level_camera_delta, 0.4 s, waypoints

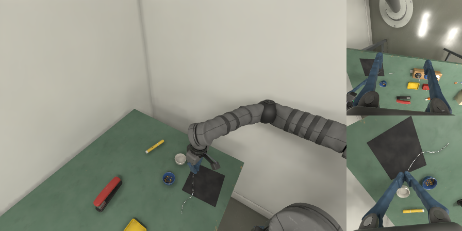R 90 710 383, -1 100 0, -68 -1 -73, 0. L 196 558 55, 0 100 0, -57 0 -82, 124. Camera 1635, -1 69 72, 100 1 0

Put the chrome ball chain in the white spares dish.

R493336425500500499501 L500500500
